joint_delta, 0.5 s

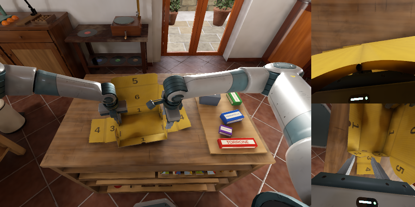R joints 76 36 -92 126 63 -88 -1, 508 -124 119, 20 1 -98, 98 3 20, 64. L joints 90 24 -123 99 75 -56 83, 608 125 20, 14 0 -99, 3 -100 0, 2. Torso joints 765. Base. Head -9 49. Camera 128 -12 687, 65 -10 -75, -15 -99 0

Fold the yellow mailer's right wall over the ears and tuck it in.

R476504480537429498538500 L486496495489491508504498 T499 B500500500 E500500
